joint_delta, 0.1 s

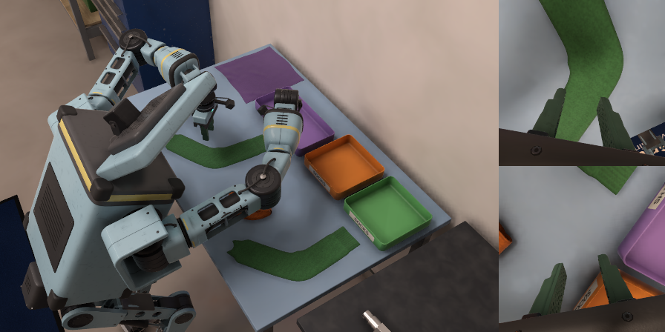R joints 126 4 -84 57 89 -98 -81, 621 -27 929, 1 0 -100, 72 69 0, 41. L joints 139 44 -97 120 -77 88 29, 433 172 926, 0 0 -100, -72 -70 0, 40. Torso joints 334. Base. Camera -9 -983 2167, 30 58 -76, 87 -49 -3

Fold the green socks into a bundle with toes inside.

R500501500502500500502500 L500501500501500500500500 B501509557
